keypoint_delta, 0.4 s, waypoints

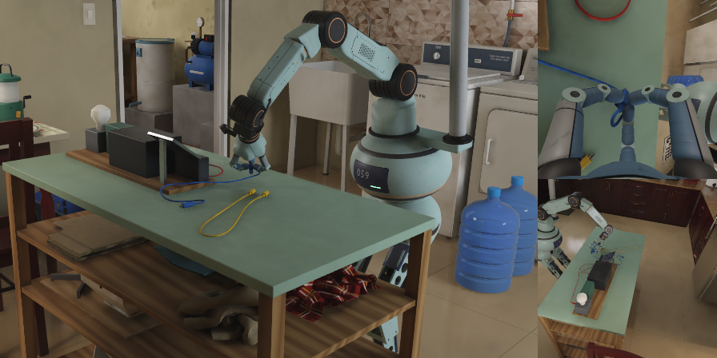R -37 513 1866, 4 76 65, 90 -31 30, 9, tips 0 -14 132, 9 5 130, -11 8 132. Base. Camera 565, 1 28 96, 100 -3 0

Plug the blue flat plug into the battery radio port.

R506475542443497485419504493t500503499i499499500m502497498 B500500500
